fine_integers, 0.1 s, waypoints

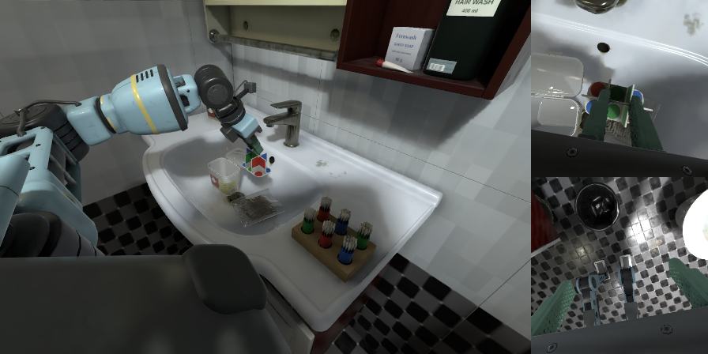R 408 -143 958, 0 0 -100, 0 -100 0, 110. L 462 586 892, 50 10 -86, 16 -99 -2, 23. Base. Head 59 36. Camera 193 75 1211, 41 69 -59, 86 -51 0
40805,-14251,95822,-31406,20,13,11000,46204,58569,89248,-29665,-2269,-8051,2338,0,0,0,10346,6313

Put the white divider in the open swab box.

40815,-14240,95822,-31410,17,-1,11000,42535,59882,87241,-29241,-3795,-7971,2146,23,-47,2,10323,6315
